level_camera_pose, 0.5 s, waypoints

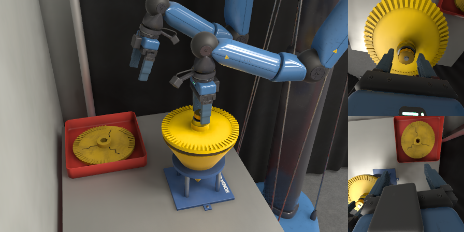R -119 582 1126, -30 95 -12, -37 0 93, 94. L 83 642 956, 0 100 0, -26 0 97, 62. Base. Camera 941, 0 56 83, 100 0 0
R470646532470595488463500593094 L521661489500600500474500597062 B500500500

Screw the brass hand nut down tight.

L521653488494600500469498595094 B500500501
